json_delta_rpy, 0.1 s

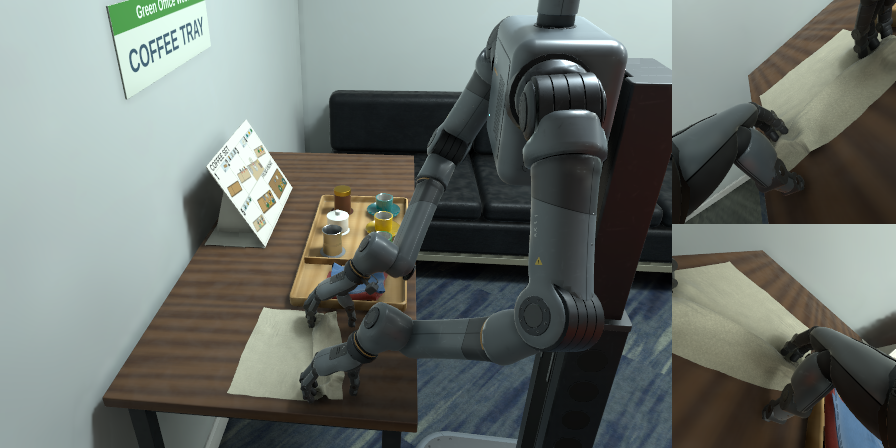R 451 -2 18, 0 2 -100, 100 4 0, 79, tips 16 -1 123, 28 95 125, 6 95 125, -17 95 121. L 413 209 16, 1 -2 -100, -100 -4 -1, 66, tips 17 -5 124, 27 -88 125, 6 -87 124, -16 -88 121. Base. Camera 260 1018 868, 15 -86 -49, -99 -16 -2

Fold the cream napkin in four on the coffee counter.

{"right": {"position": {"x": -2.1, "y": -0.1, "z": -0.5}}, "left": {"position": {"x": -1.6, "y": 0.4, "z": -0.9}, "grip": 0.68}}
